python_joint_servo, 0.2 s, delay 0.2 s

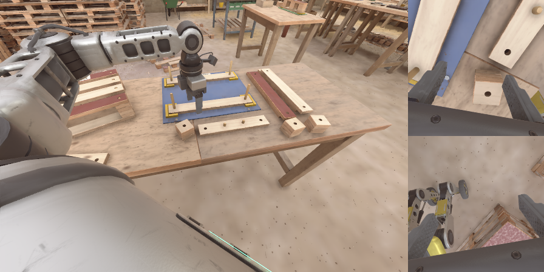R joints 28 123 -5 118 128 -97 21, 262 -385 312, 0 0 -100, 0 -100 0, 110. L joints 85 56 -84 101 87 -92 10, 452 267 108, 1 0 -100, -58 -81 -1, 76. Torso joints 417. Base. Head 29 52. Camera 106 36 433, 54 30 -78, 48 -88 0
right.servo_j([0.492, 2.147, -0.089, 2.066, 2.241, -1.700, 0.368])
right.gripper.move(0.110)
left.servo_j([1.486, 0.974, -1.474, 1.770, 1.521, -1.600, 0.173])
left.gripper.move(0.076)
torso.move(0.417)
base.move(0.000, 0.000, 0.000)
head.move(0.500, 0.901)

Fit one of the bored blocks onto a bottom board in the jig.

right.servo_j([0.491, 2.147, -0.089, 2.066, 2.241, -1.699, 0.368])
left.servo_j([1.442, 1.151, -1.458, 2.058, 1.519, -1.586, 0.410])
